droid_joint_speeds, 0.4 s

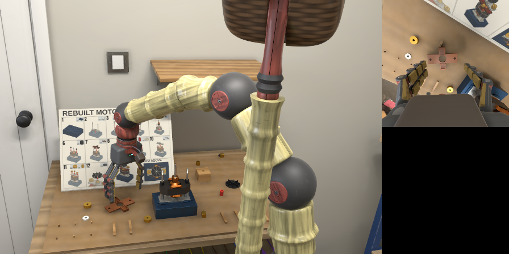R joints -23 13 23 82 2 59 4, 596 254 76, 4 5 -100, 32 -95 -4, 103. Torso joints 27. Base. Camera -439 520 766, 83 -40 -39, -42 -91 5

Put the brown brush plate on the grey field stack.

[-0.03, 0.05, 0.02, -0.03, 0.01, -0.05, 0.02, 0.09, 0.000, 0.000, 0.000, 0.000]
